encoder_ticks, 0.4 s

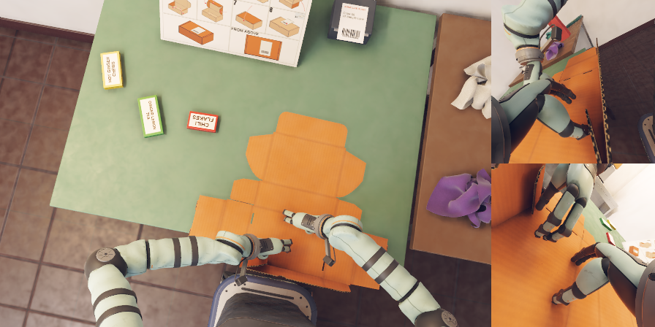R joints 39 29 -59 84 76 -54 -13, 417 -23 794, 0 1 -100, 27 96 1, 67, tips 12 -1 105, 17 77 106, 3 79 105. L joints 42 44 -77 106 58 -34 25, 325 31 814, -15 -18 -97, -49 87 -9, 55, tips 12 -6 104, 18 -74 106, 4 -73 105. Torso joints 326. Base. Camera 313 107 2160, 18 4 -98, 19 -98 0
2488,2373,1381,3006,2915,1437,1902,67,12,-1,105,17,77,106,3,79,105,2520,2547,1168,3254,2710,1656,2334,55,12,-6,104,18,-74,106,4,-73,105,326,0,0,2048

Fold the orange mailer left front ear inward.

2484,2365,1377,2986,2912,1442,1892,68,13,-1,105,17,79,106,3,79,105,2518,2544,1166,3254,2711,1658,2334,55,14,-6,105,18,-74,106,4,-72,105,326,0,0,2048
